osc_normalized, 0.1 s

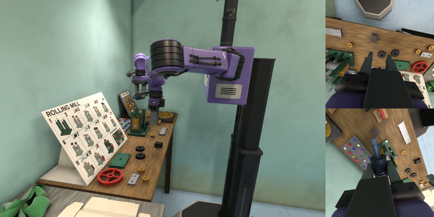R 516 -130 228, 0 0 -100, -91 41 0, 43. L 371 131 153, 0 0 -100, 2 100 0, 40. Base. Camera 214 1000 452, 13 -96 -25, -99 -15 4

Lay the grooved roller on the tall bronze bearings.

[-0.002, 0.067, -0.069, -0.004, 0.000, 0.128, 0.37, 0.000, 0.000, 0.000, 0.000, 0.000, 0.000, 0.16, 0.000, 0.000, 0.000]
